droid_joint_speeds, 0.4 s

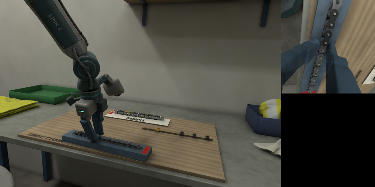R joints 44 10 136 22 23 38, 348 -259 58, 26 -5 -96, 94 -20 26, 20. Torso joints 64. Base. Camera -247 -481 345, 97 13 -22, 14 -99 5

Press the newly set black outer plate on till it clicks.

[-0.29, -0.19, 0.14, -1.23, -0.19, 1.44, 0.77, 0.000, 0.000, 0.000, 0.000]
